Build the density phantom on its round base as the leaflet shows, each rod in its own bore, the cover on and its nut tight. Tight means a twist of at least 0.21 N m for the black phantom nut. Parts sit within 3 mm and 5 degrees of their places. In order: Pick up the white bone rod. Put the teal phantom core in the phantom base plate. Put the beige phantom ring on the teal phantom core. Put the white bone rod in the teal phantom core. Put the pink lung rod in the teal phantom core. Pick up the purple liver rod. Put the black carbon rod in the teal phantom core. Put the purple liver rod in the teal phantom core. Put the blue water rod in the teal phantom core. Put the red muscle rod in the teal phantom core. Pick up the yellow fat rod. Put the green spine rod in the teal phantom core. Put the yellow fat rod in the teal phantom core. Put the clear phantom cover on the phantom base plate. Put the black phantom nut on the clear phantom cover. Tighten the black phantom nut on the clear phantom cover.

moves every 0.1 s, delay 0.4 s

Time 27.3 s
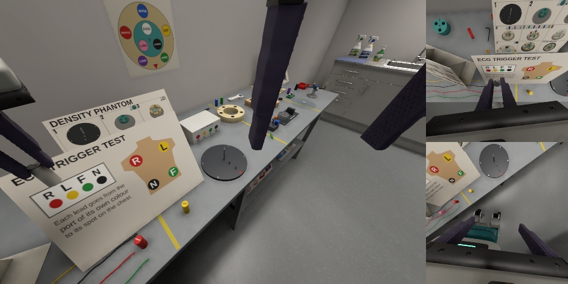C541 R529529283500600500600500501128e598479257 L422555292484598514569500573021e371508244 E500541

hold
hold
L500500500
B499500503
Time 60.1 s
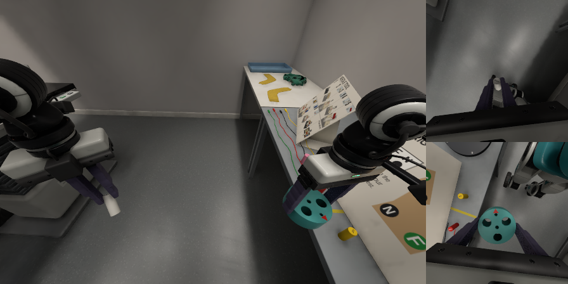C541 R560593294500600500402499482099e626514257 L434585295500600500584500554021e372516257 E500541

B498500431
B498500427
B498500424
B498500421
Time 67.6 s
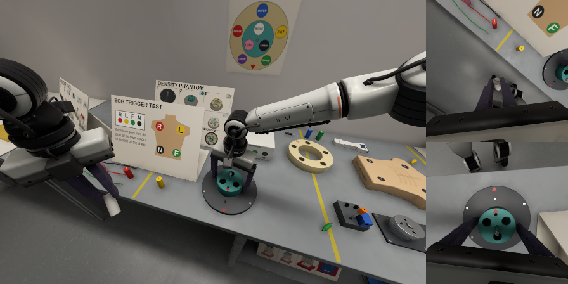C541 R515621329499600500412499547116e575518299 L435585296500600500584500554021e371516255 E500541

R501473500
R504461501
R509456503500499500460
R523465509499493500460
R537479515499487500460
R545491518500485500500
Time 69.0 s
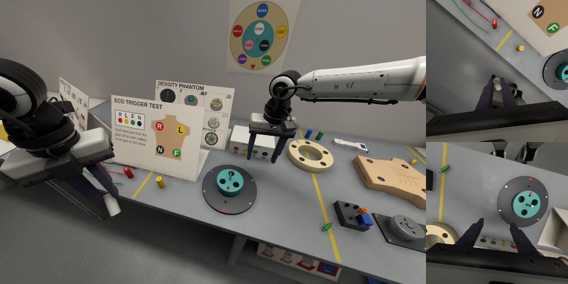C541 R549600342499600499401499513075e599515288 L435585296500600500584500554021e371516255 E500541

R549500520500485499500
R549500520501485500500
R547502519501485500500
R539512515500487499500
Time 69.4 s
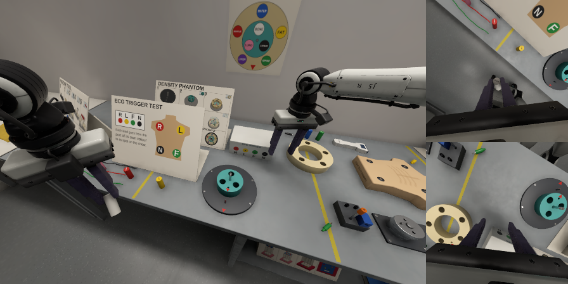C541 R570600351499600499400499490066e605520286 L435585296500600500584500554021e371516255 E500541

R528522512500491499500
R515525507501495499500
R505521503
R500512500
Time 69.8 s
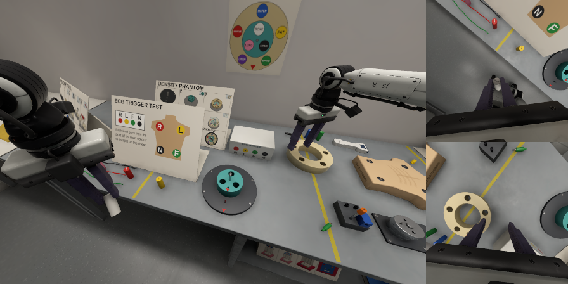C541 R591601359499600500405499469066e606525287 L435585296500600500584500554021e371516255 E500541

R499504500
hold
hold
hold
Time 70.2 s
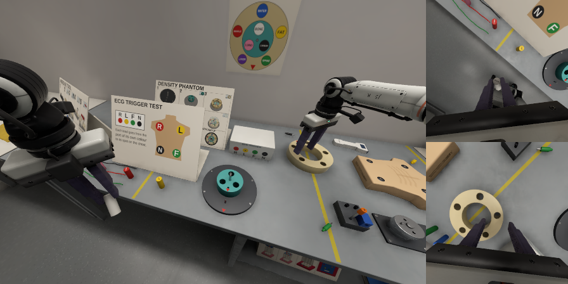C541 R596611362500600500407500463066e605530288 L435585296500600500584500554021e371516255 E500541

R500511501
R499522502
R499524501
R500519500
R500511500
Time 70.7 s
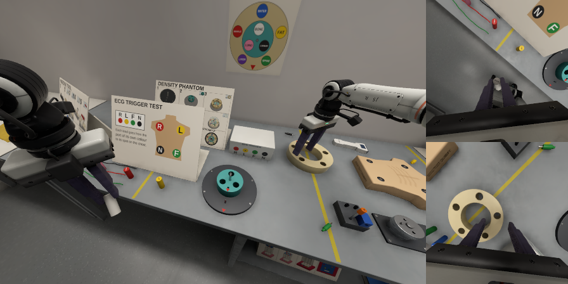C541 R596613362500600500407500463066e605531289 L435585296500600500584500554021e371516255 E500541

hold
hold
hold
hold
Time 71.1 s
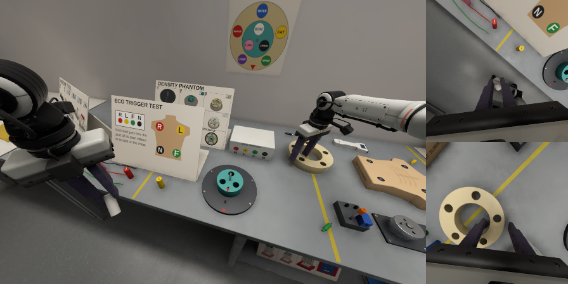C541 R596621362500600500407500463066e604535290 L435585296500600500584500554021e371516255 E500541

R500500500500500500464
hold
hold
hold
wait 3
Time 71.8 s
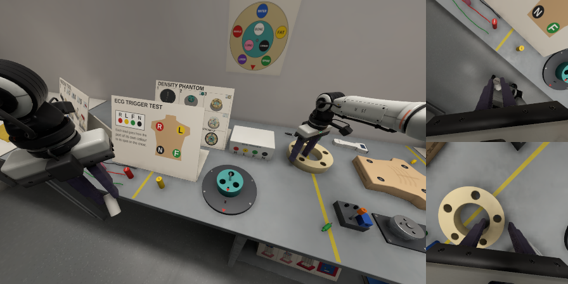C541 R596621362500600500407500463047e604535290 L435585296500600500584500554021e371516255 E500541

hold
R500487500e500491499
R500473500e501485498
R501456502e502478495
R499446500501499499500
R495447498501494499500
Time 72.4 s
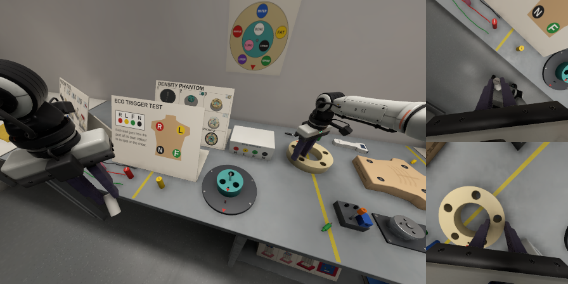C541 R596620362499600499407499462042e604534289 L434585295500600500584500554021e371516254 E500541

R489457494501487499500
R480471489500476499500
R472482484500466498500
R467491481501461498500
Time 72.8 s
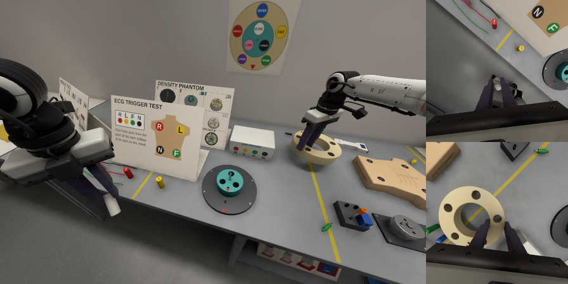C541 R595600362499600500409499459042e605525288 L435585296500600500584500554021e371516255 E500541

R465495480501461499500e505492493
R465497480500462500500e502494496
R465497481500462500500e501497498
R466498482501462499500e500497499
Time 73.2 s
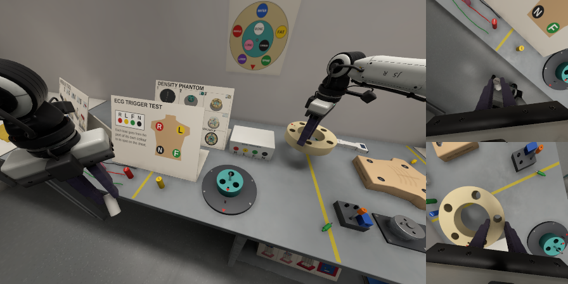C541 R584592355500600500437500422042e608520284 L435585295500600500584500554021e371516255 E500541

R466498481502462500500e499496500
R466497481501462500500e497496501
R466497481501462500500e495498503
R466498481501462500500e495498503
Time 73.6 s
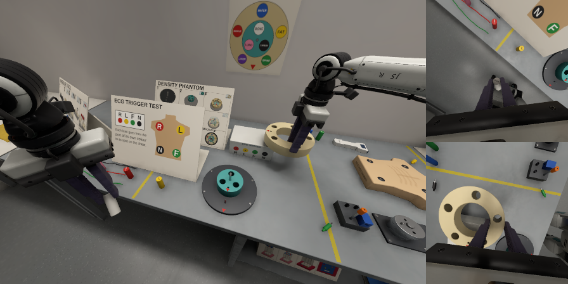C541 R569592346500600499492499400042e608518283 L435585295500600500584500554021e371516255 E500541

R466498481501462501500e494498504
R466497481501462501500e492497505
R466498481502462501500e491499506
R466499482502462501500e490500507
